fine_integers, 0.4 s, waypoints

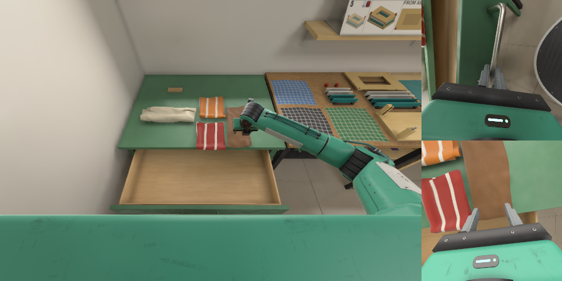R 623 -156 868, 34 -1 -94, -1 -100 1, 60. L 246 89 695, 72 -25 -65, -67 1 -75, 12. Base. Head 0 55. Camera 125 0 1506, 57 0 -82, 0 -100 0
62345,-15627,86782,30874,-118,5428,6008,24616,8903,69539,-16786,18900,-10191,1192,0,0,0,2,9610

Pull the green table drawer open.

62324,-15652,86798,30877,-120,5433,6008,23381,8873,69600,-16970,19050,-10026,770,-85,-2,-6,4,9579
